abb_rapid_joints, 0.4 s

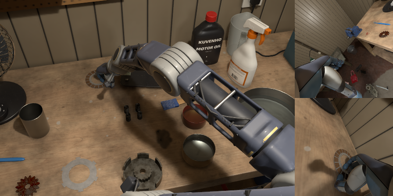R joints 60 79 -14 52 59 19 -55, 534 -791 -3, 1 -2 -100, 58 -81 2, 10, tips 14 23 90, 15 55 91, 5 37 57, -9 34 52. L joints -35 16 -1 118 -55 24 81, 630 -101 274, 0 0 -100, -100 0 0, 81, tips 13 10 103, 18 -89 104, 3 -89 105, -11 -90 102. Torso joints 661. Camera 557 51 857, -14 -64 -75, -98 21 0
T_ROB_R: MoveAbsJ [59.7,78.6,-14.3,52.1,59.1,18.9,-55.1], vmax, fine, tool0;
T_ROB_R: g_MoveTo 10.4;
T_ROB_R: Set_thumb [14.1,22.7,90.0];
T_ROB_R: Set_index [14.6,54.7,91.0];
T_ROB_R: Set_middle [5.3,36.7,57.4];
T_ROB_R: Set_ring [-8.7,34.0,51.6];
T_ROB_L: MoveAbsJ [-35.1,16.1,-0.6,117.6,-55.1,24.3,81.4], vmax, fine, tool0;
T_ROB_L: g_MoveTo 80.6;
T_ROB_L: Set_thumb [12.6,10.3,103.3];
T_ROB_L: Set_index [17.8,-89.0,104.3];
T_ROB_L: Set_middle [3.4,-89.5,105.3];
T_ROB_L: Set_ring [-10.6,-90.1,102.1];
Set_torso [661.1];

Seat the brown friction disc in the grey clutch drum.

T_ROB_R: MoveAbsJ [59.5,77.1,-14.6,53.4,58.8,19.3,-54.8], vmax, fine, tool0;
T_ROB_R: g_MoveTo 0.0;
T_ROB_R: Set_thumb [15.1,27.6,88.9];
T_ROB_R: Set_index [15.8,47.6,89.6];
T_ROB_R: Set_middle [5.3,36.7,53.9];
T_ROB_R: Set_ring [-8.7,33.9,49.0];
